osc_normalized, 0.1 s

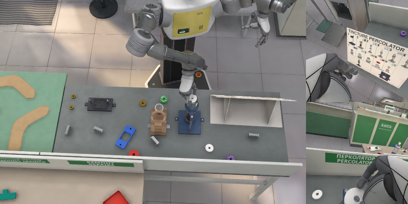R 536 -98 1107, 24 27 -93, 75 -66 0, 27, tips 15 19 122, 17 76 124, 7 48 68, -11 46 60. L 339 261 1292, -26 -42 -87, -67 -57 48, 104, tips 9 10 133, 25 -112 135, 6 -113 135, -11 -113 131. Base. Camera 1358 -464 2812, -45 8 -89, 22 97 -2

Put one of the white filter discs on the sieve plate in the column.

[-0.011, 0.008, -0.004, 0.000, 0.000, 0.000, 0.78, 0.000, -0.019, 0.006, 0.000, 0.019, 0.007, 0.000, 0.000, 0.007, 0.000, 0.000, 0.007, 0.000, 0.000, 0.000, 0.000, 0.000, 0.000, -1.00, 0.000, 0.000, 0.000, 0.000, 0.000, 0.000, 0.000, 0.000, 0.000, 0.000, 0.000, 0.000, 0.000, 0.000, 0.000]
